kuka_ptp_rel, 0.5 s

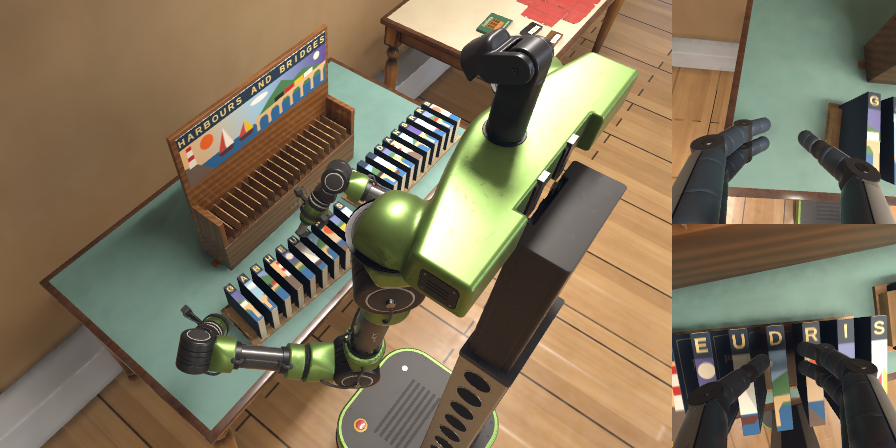R joints -19 1 106 27 -81 113, 500 -49 146, 20 -10 -97, -12 -99 8, 30, tips 0 -24 146, 12 23 147, -12 23 147. L joints 41 1 108 51 -109 55, 481 396 182, 50 0 -86, -1 -100 0, 30, tips 0 24 145, 12 -23 147, -12 -23 147. Torso joints 717. Base. Camera -166 666 1480, 37 -46 -80, -78 -63 0

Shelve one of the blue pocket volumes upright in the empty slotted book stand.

R: PTP_REL {A1 1.52, A2 4.76, A3 -10.17, A4 3.93, A5 -3.24, A6 1.99}
R: GRIP(29.7)
L: PTP_REL {A1 -0.04, A2 -0.08, A3 0.08, A4 -0.01, A5 0.02, A6 0.04}
L: GRIP(29.9)
